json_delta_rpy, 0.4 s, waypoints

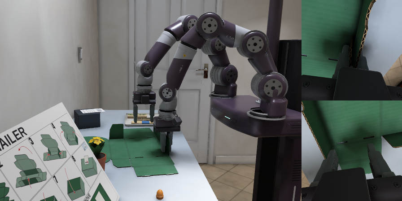R 465 -94 92, 1 -1 -100, 100 0 1, 62. L 402 81 22, 0 -1 -100, -100 -1 0, 13. Base. Camera 639 1087 413, -17 -97 -19, -99 17 1

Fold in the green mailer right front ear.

{"right": {"position": {"x": -97.8, "y": -33.4, "z": 5.3}, "rotation": {"roll": -0.1, "pitch": 0.7, "yaw": 0.0}}, "left": {"position": {"x": -1.7, "y": 0.0, "z": -10.5}, "rotation": {"roll": 0.5, "pitch": -0.7, "yaw": -0.9}, "grip": 0.00}, "base": {"forward": -0.1, "left": 0.1, "turn_left": 0.0}}
